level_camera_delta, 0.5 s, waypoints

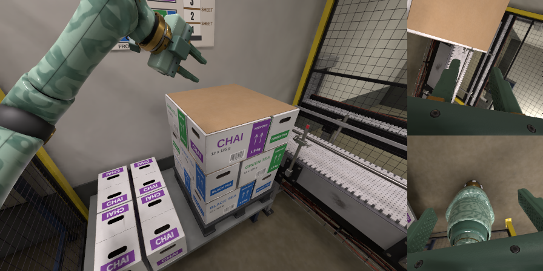R 475 257 -72, -1 100 0, 54 1 -84, 110. L -16 78 441, 59 57 57, 40 -82 40, 41. Base. Head 17 33. Camera 997, 0 55 84, 100 0 0

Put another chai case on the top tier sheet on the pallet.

R500499500500500499500 L500499500501500500500 B513494513 E499499
